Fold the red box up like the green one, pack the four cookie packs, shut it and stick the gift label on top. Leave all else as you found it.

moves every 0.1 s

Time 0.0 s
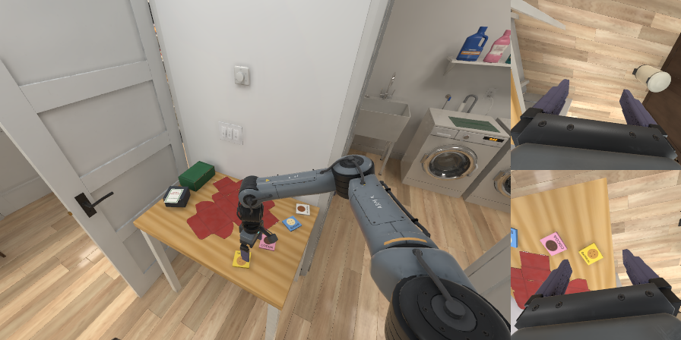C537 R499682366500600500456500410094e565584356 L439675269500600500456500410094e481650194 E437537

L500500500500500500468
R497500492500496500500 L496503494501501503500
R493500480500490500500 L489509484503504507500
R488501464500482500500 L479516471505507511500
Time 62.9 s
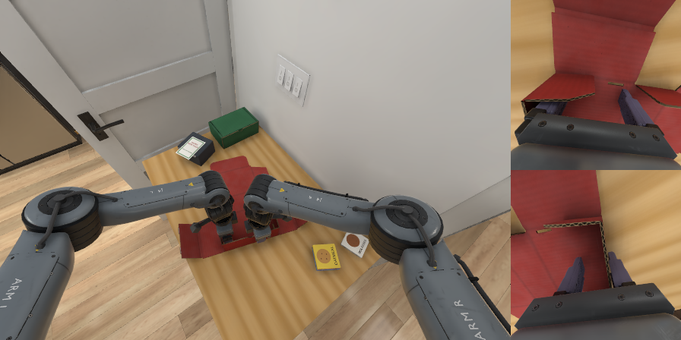C555 R505688313499600501531501405045e566589284 L476692317500600500472500596088e418589286 E504555

R500514500
R500511501500500500500
R500508501 L500509496
R500507501 L499493499500499500500
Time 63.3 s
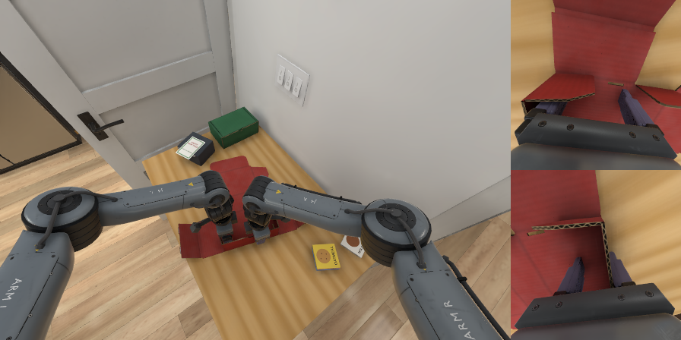C555 R505692313500600500531500405045e564591283 L476692317500600500472500596088e418589286 E504555

R500509501 L498474503500497500500
R501511500 L494454512500498500500e490472502
R501513500 L488448519499500500500e490462502
L479464533498500499500e498467504
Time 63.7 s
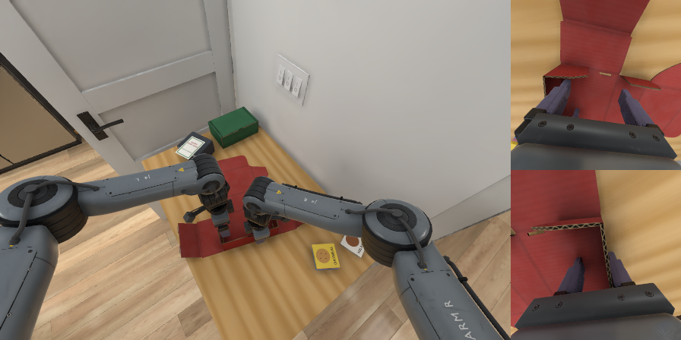C555 R505692314500600501531501405044e564591283 L473675321500600500469501595089e414579287 E504555

L474487545497500499500e508484504
L476513542496500499500e518505505
L483532530497500499500e522518504
L491536514498500500500
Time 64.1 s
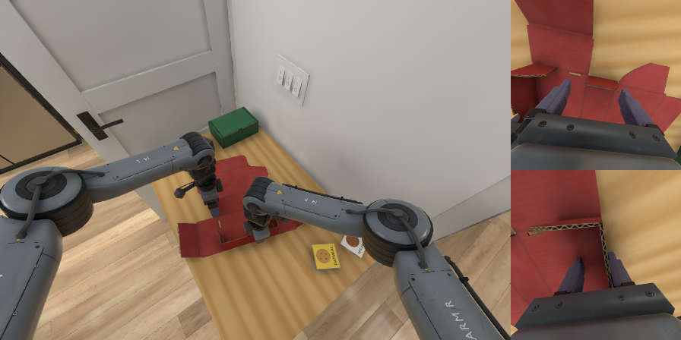C555 R505692314499600502531502405045e564591283 L463678338502600494469506595089e421578289 E504555

L497531502
L500519498
L499506499500500500500
hold
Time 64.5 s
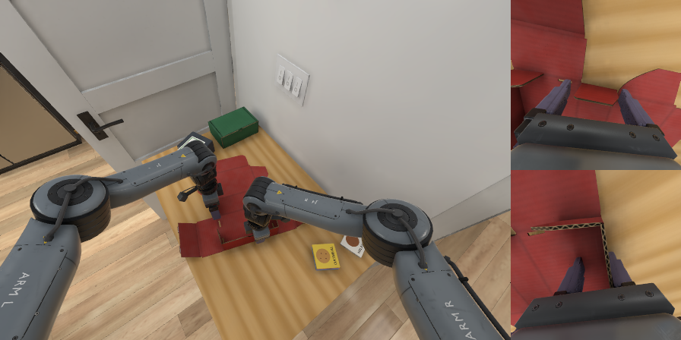C555 R505692314499600502531502405045e564591283 L463687339502600493469507595089e424583289 E504555

hold
L500501495
L501499491
L501495491
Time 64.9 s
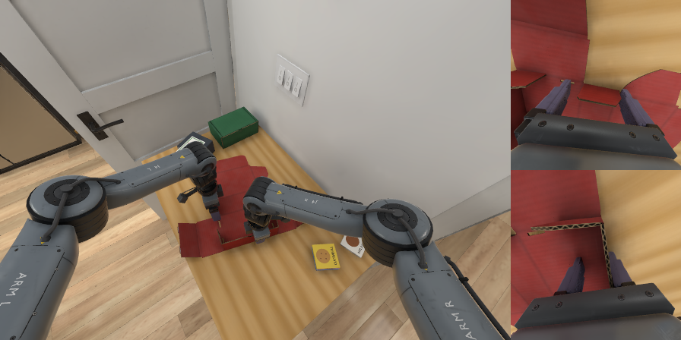C555 R505692314499600502531502405045e564591283 L463686337502600494469507595089e423583289 E504555

L502490492
L503487488
L504486484
L506486480
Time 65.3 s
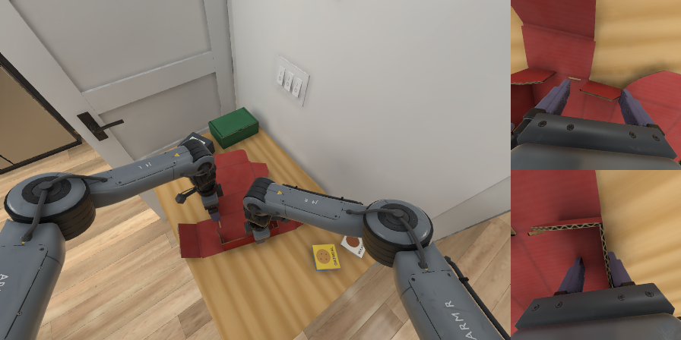C555 R505692314499600502531502405044e565591283 L464680334502600495468505595090e418580288 E504555

L507488477496501499500
L507491473
L507495470
L508500469
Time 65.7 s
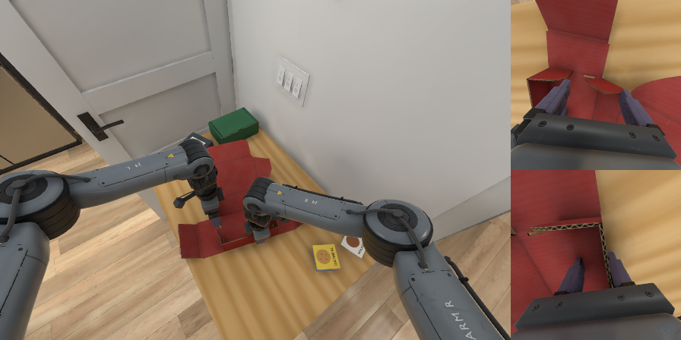C555 R505692314499600501531502405044e565591283 L466674327502600495469505595090e413577287 E504555

L508505469496500499485
L507510473497500499500e497504499
L505514477498500500500
L504515481498501500500
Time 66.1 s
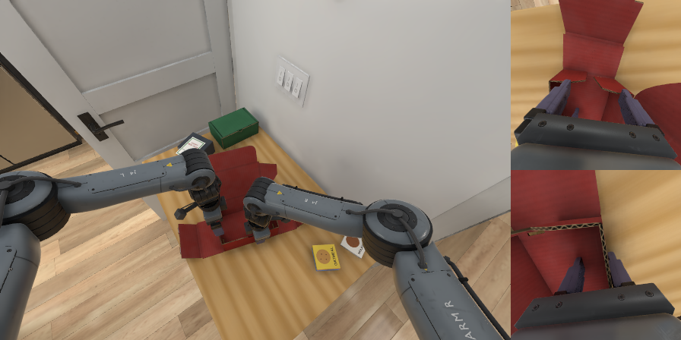C555 R505692314499600501531502405044e565591283 L469673319501600498468502595089e410576286 E504555

L503515483498501500500
L501515488500500500500
L500515493500500500500
L499514496
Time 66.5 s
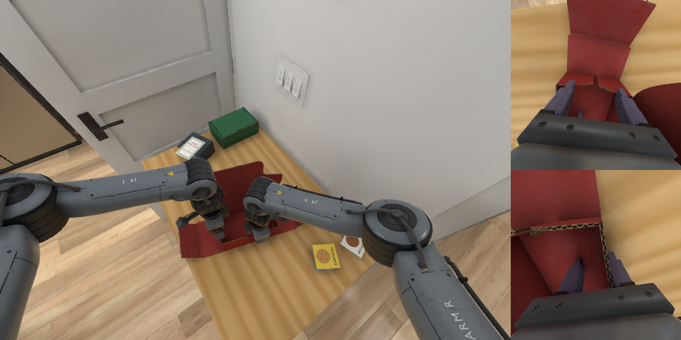C555 R505692314499600502531502405044e565591283 L470674316500600502468498595074e410577285 E504555

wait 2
L499514495497501499494
L499514494
hold
R501510498
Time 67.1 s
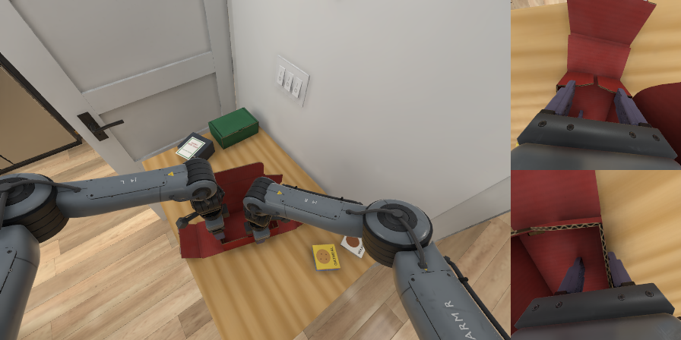C555 R505692314499600502531502405044e565591283 L471675315500600501469499595068e410577285 E504555

R502496497 L498513497499500500500
R503478496
R505457498e512473505
R511449502499499500500e515456506
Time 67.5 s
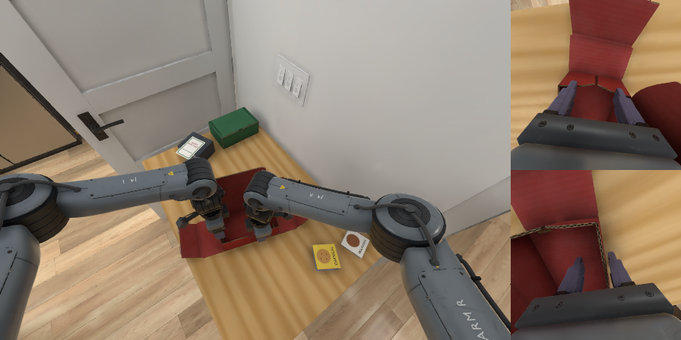C555 R506682313500600501531501405044e568585284 L471674315501600500469500595068e410577285 E504555

R527459510500496500500e521453504
R542475517501491500500e529463500
R551489521502479500500
R553497523505467500500
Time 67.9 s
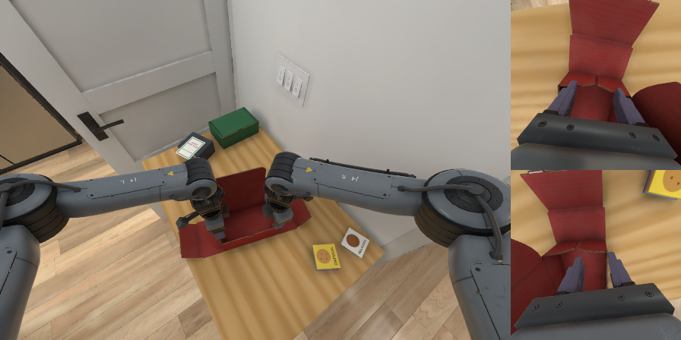C555 R522669321499600503547503412044e580569284 L471674315501600500469500595068e410577285 E504555

R552501522507460500500e540491489
R550501521508456499500
R548501521508455497500
R547501522509456496500
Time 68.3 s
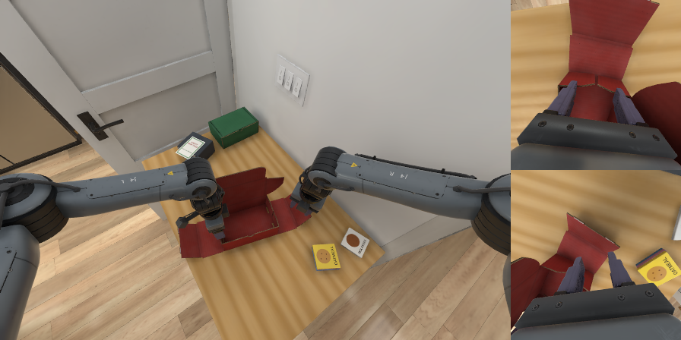C555 R544669332496599512590509458044e596564279 L471674315501600500469500595068e410577285 E504555

R549502522509456495500
R549506521509458494500e525499487
R537522518508465495500e519515491
R524539512506474496500e508530497
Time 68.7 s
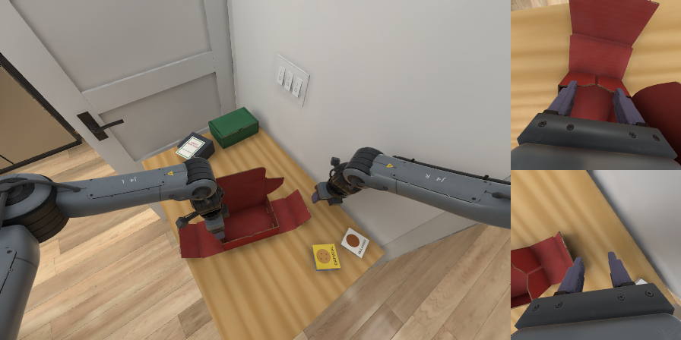C555 R564673342492597522598504519044e605565275 L471674315501600500469500595068e410577285 E504555

R509542505504485497500e500534501
R500535500
R497521498
hold
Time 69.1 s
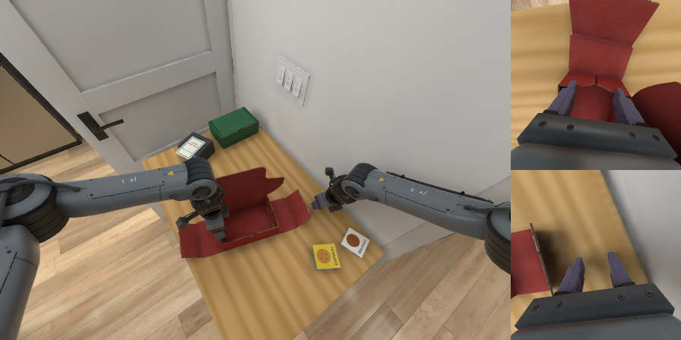C555 R566687343492597524595500532044e604576275 L471674315501600500469500595068e410577285 E504555

hold
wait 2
R500501499
R492502497
R477504492
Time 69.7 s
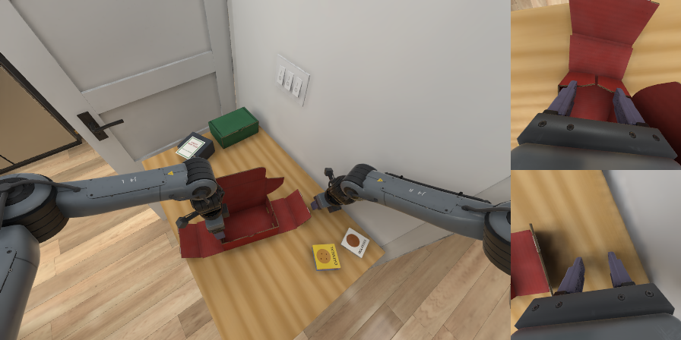C555 R564687343492597525595500531044e604576275 L471674315501600500469500595068e410577285 E504555

R466505488
R463503487
R470500489
R482498493
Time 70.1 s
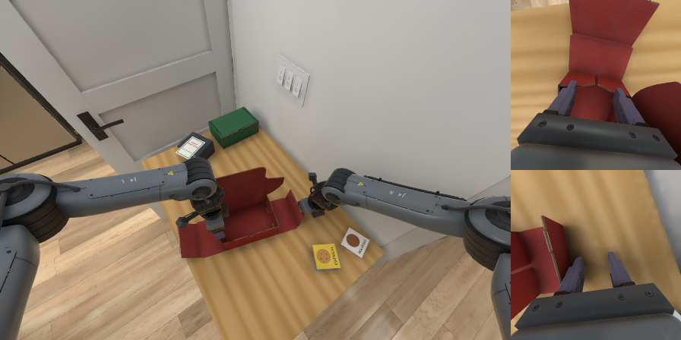C555 R550688338492597524595500531044e599577278 L471674315501600500469500595068e410577285 E504555

R492492495
R493483496
R490477496500500501500
R487474495499500503500
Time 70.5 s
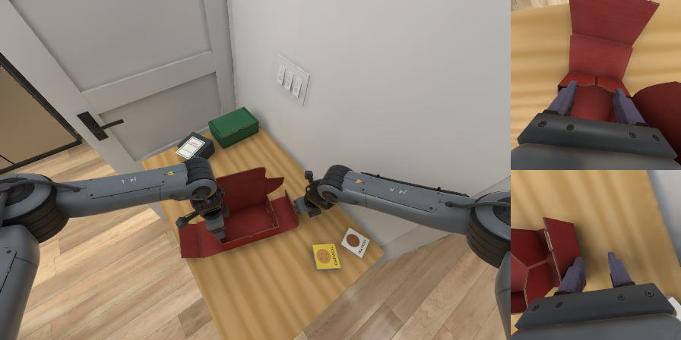C555 R546682337491597525595500531044e599574278 L471674315501600500469500595068e410577285 E504555

R482475493498500505500e502485500
R476479492498500506500
R471484490498500507500
R469490489497500508500
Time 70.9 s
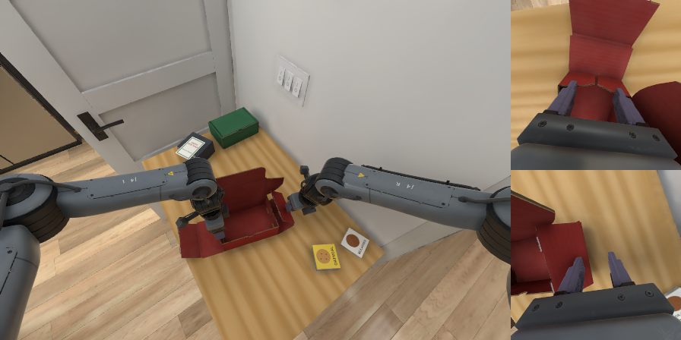C555 R536672334484596522595509531044e599569278 L471674315501600500469500595068e410577285 E504555

R469496489497500509500
R470502489497500508500
R470507489498500506500
R471512489
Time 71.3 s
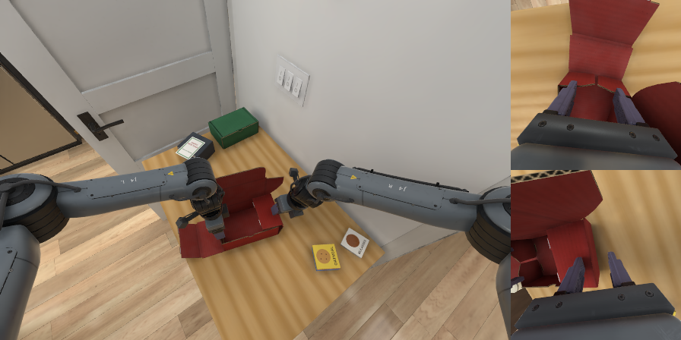C555 R523672329473595518593521531044e597572279 L471674315501600500469500595068e410577285 E504555

R476517492502500498500
R485522497506500493500
R493525500510501489500
R499525503513501489500
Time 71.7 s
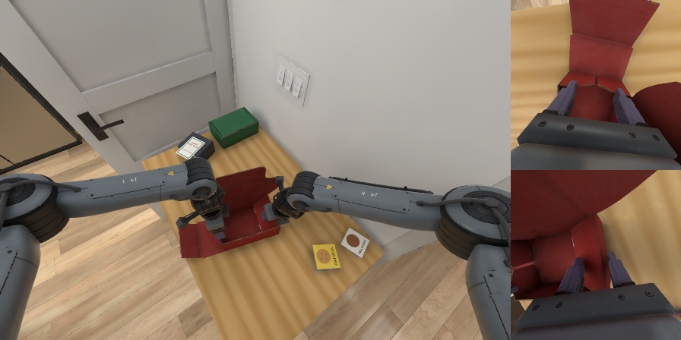C555 R515680328481595526594511531045e588577282 L471674315501600500469500595069e410577285 E504555

R503522504512501492460e484507504
R507517505509501497460e497508500
R508511504506500500460e504506498
R508507502e505504498
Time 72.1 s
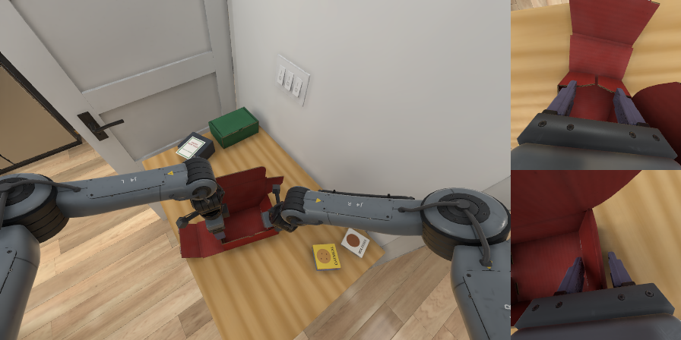C555 R517686330486591539595501531045e585580282 L471674315501600500469500595069e410577285 E504555

R506505502e502503499
R507503502500501498463e500501500
Re500500500
R502502500
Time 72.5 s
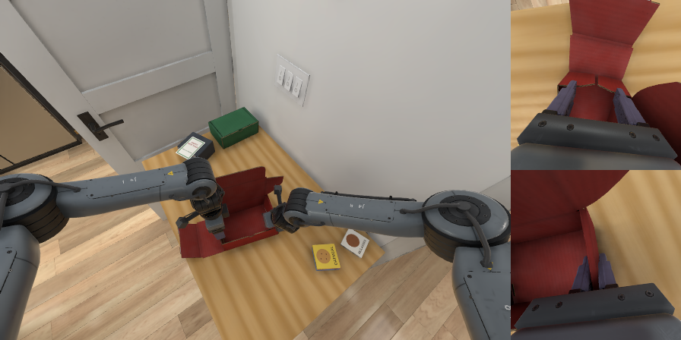C555 R518687330486591540595501531014e586581282 L471674315501600500469500595069e410577285 E504555

hold
hold
hold
hold
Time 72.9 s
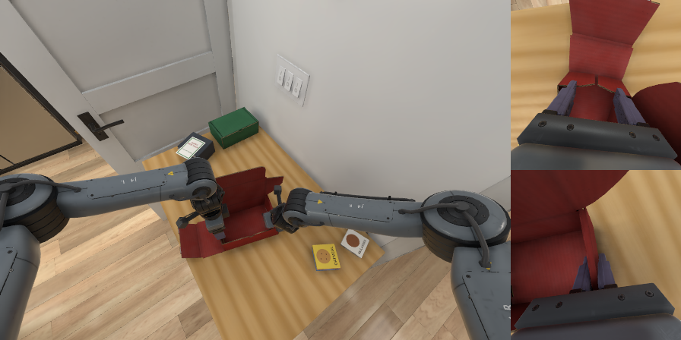C555 R518688331487591540595500531013e586581282 L471675315501600500469500595069e410577285 E504555

hold
hold
hold
R501501499500500500500
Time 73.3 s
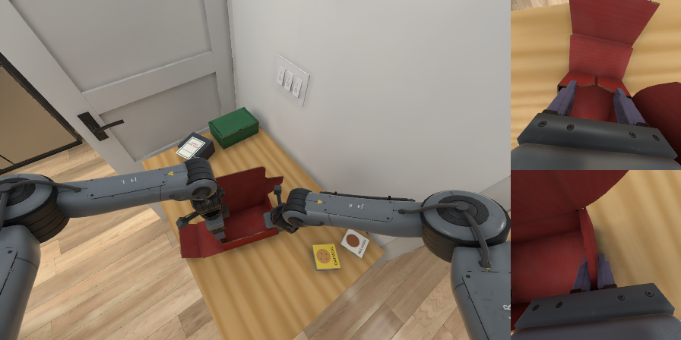C555 R518688331487591540595500531012e585581282 L471675315501600500469500595069e410577285 E504555

hold
hold
hold
hold
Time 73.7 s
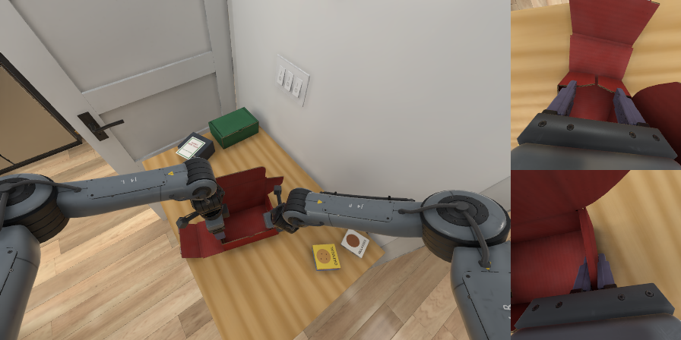C555 R518688331487591540595500531012e585581282 L471675315501600500469500595069e410577285 E504555

hold
R501503500500500500508 L498513497500500501505
R501506500
R501508500
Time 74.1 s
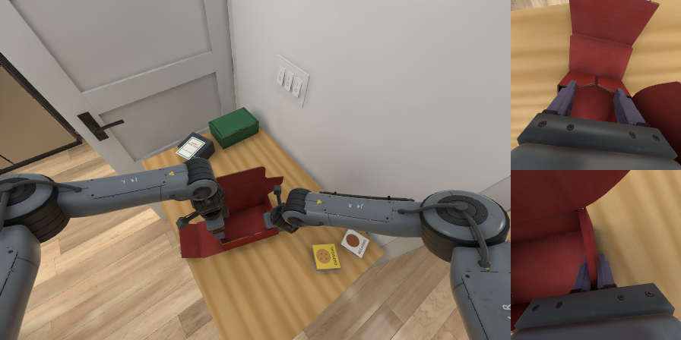C555 R518688331487591540595500531013e585581282 L471675315500600500469500595069e410577285 E504555

R501511500
R501513500500500500500
R501514499
R502514499
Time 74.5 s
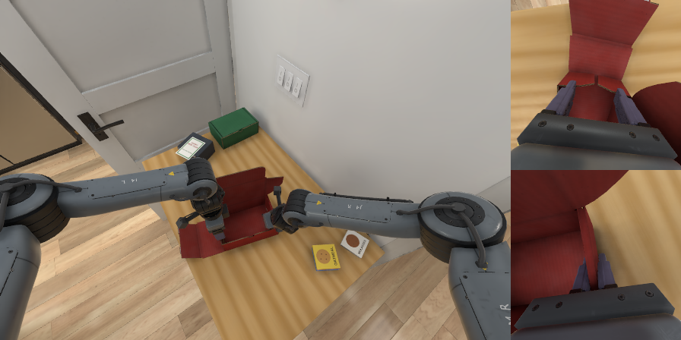C555 R518689331487591540595500531013e585582282 L471675315500600500469500595071e410577285 E504555

R502516498
R501517498
R501518498500499500510
R501518499
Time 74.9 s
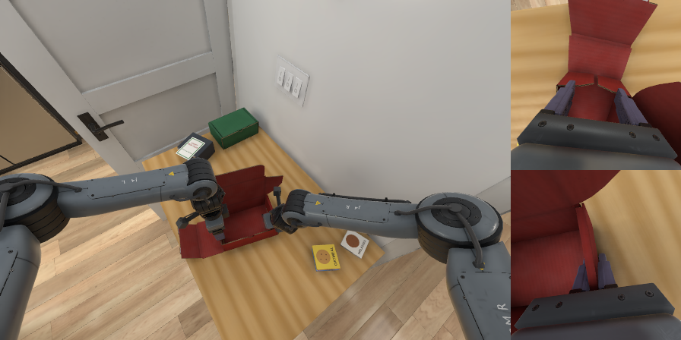C555 R518690331487591539595500531014e584583282 L471675315500600501469499595073e410577285 E504555

hold
R501517499
hold
R501517499501500501491
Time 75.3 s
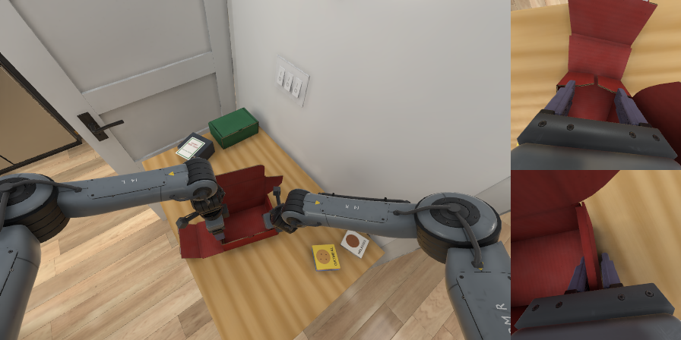C555 R518691331487591539595500532023e584583282 L471675315500600501469499595073e410577285 E504555

R501516499501500501485
R501513499
R501509499
R501505499
R501501499 L498511495
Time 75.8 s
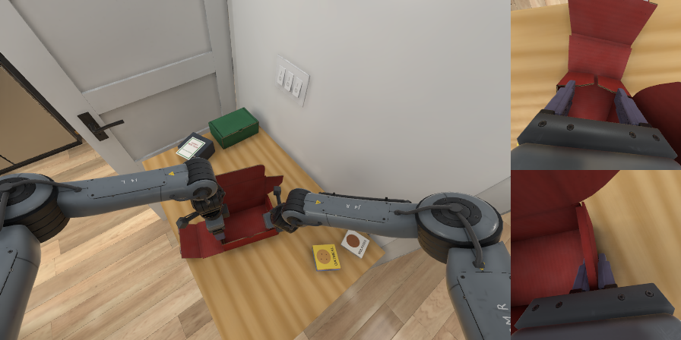C555 R518690331487591538595500532013e585583282 L471674315500600501469499595073e410577285 E504555

R501500499 L493499492
R501500499502500501495 L484486487
L466485483500503500500
L449492480501509500471
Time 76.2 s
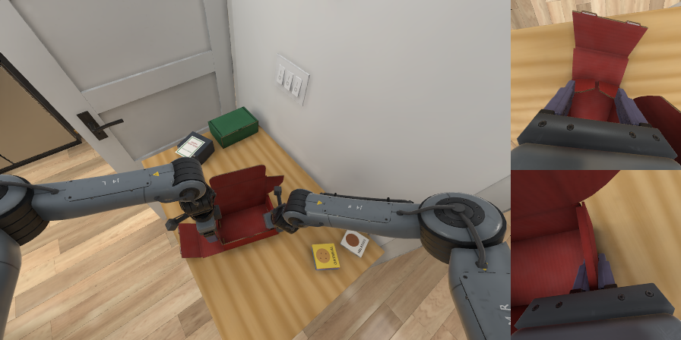C555 R518690331486591540595500532013e585583282 L463670311500600501470499596074e401574282 E504555

L446499479503525502500e454491472
R499501500500500500500 L453501481506540504500e461489472
L460501484506547505500e466491472
L462501486506548507500e469494472
